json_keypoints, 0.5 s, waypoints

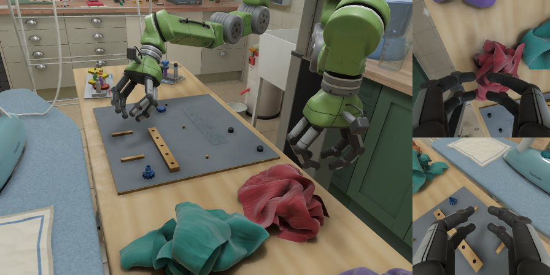R 661 165 110, 49 51 -70, 72 -69 0, 23, tips 18 -19 147, 18 20 147, -18 19 147, -18 -19 147. L 378 535 124, 0 0 -100, 95 -32 0, 17, tips 18 16 131, 18 -16 131, -18 -16 130, -18 16 130. Base. Camera 787 893 454, -37 -79 -49, -91 40 4
{"right": {"points": [601.6, 104.1, 194.5, 645.4, 180.3, 110.0, 676.4, 150.4, 110.1], "thumb": [18.5, -19.2, 146.6], "index": [18.4, 19.8, 146.5], "middle": [-18.4, 19.2, 146.8], "ring": [-18.4, -19.5, 146.7]}, "left": {"points": [377.7, 534.5, 244.4, 395.3, 529.2, 124.4, 360.6, 540.8, 124.4], "thumb": [18.4, 16.1, 130.8], "index": [18.4, -16.5, 130.8], "middle": [-18.4, -16.2, 130.1], "ring": [-18.4, 16.2, 130.3]}, "base": [0.0, 0.0, 0.000]}

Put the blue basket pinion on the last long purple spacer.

{"right": {"points": [596.0, 256.6, 162.9, 644.4, 330.5, 78.9, 673.7, 298.9, 79.0], "thumb": [18.5, -18.8, 146.8], "index": [18.4, 19.9, 146.5], "middle": [-18.4, 19.4, 146.9], "ring": [-18.4, -19.3, 146.8]}, "left": {"points": [377.8, 534.8, 244.2, 395.5, 529.4, 124.2, 360.7, 541.1, 124.1], "thumb": [18.4, 16.1, 130.9], "index": [18.4, -16.4, 130.9], "middle": [-18.4, -16.3, 130.0], "ring": [-18.4, 16.0, 130.2]}}
